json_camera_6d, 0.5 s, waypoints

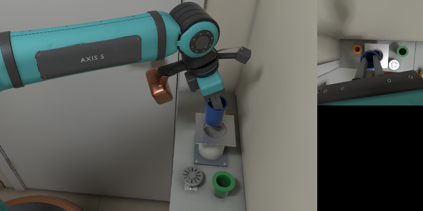R 137 -10 770, 34 59 73, 16 73 -66, 19. Camera 739, 0 -68 -74
{"arm": {"position": [0.137, -0.010, 0.770], "rotation": [0.928, -0.342, -0.149, 0.163, 0.730, -0.664], "gripper": 0.019}}

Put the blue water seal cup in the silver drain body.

{"arm": {"position": [0.140, 0.007, 0.760], "rotation": [0.932, -0.328, -0.156, 0.145, 0.728, -0.670], "gripper": 0.022}}
